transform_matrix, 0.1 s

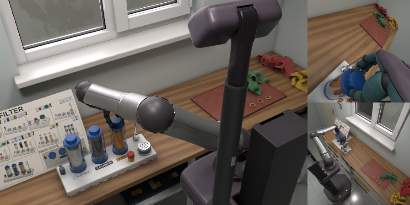R 474 262 1002, 1 0 -100, 25 -97 0, 35, tips 13 21 124, 24 70 125, 6 70 125, -10 43 56, -22 41 51. Base. Camera -507 595 1868, 70 -37 -61, -49 -87 -4
matrix: 0.968 0.252 0.008 0.474 0.252 -0.968 0.003 0.262 0.008 -0.001 -1.000 1.002; gripper: 0.035; thumb: 0.013 0.021 0.124; index: 0.024 0.070 0.125; middle: 0.006 0.070 0.125; ring: -0.010 0.043 0.056; little: -0.022 0.041 0.051
base: 0.000 0.000 0.000

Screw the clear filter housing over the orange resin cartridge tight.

matrix: 0.961 -0.278 0.000 0.474 -0.278 -0.961 -0.004 0.261 0.001 0.004 -1.000 0.999; gripper: 0.020; thumb: 0.016 0.037 0.121; index: 0.023 0.064 0.124; middle: 0.006 0.063 0.123; little: -0.022 0.041 0.052
